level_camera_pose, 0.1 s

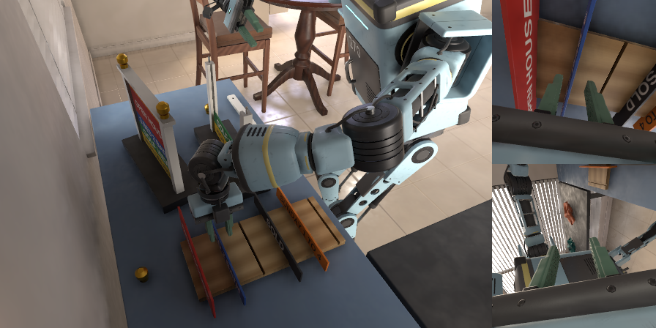R 28 416 954, 51 40 -76, -30 91 28, 44. L -59 677 462, 6 99 -13, 92 0 39, 33. Base. Camera 761, 0 70 72, 100 0 0
R507604488551540424470591528044 L485669365506599487592500539033 B500500500

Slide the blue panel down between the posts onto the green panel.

L485675366
